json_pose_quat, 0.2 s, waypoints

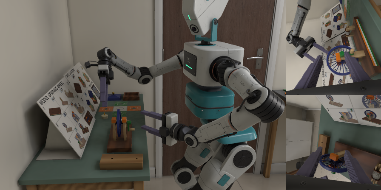R 569 53 956, 6 64 -76, -7 -76 -65, 60. L 393 162 898, 63 -77 -1, 0 1 -100, 60. Base. Camera 524 1203 1354, -11 -94 -31, -99 13 -2
{"right": {"position": [0.569, 0.053, 0.956], "rotation": [0.344, -0.938, 0.043, -0.016], "gripper": 0.060}, "left": {"position": [0.393, 0.162, 0.898], "rotation": [0.237, -0.238, 0.669, -0.663], "gripper": 0.060}, "base": [0.000, 0.000, 0.000]}

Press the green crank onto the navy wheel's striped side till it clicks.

{"done": true}
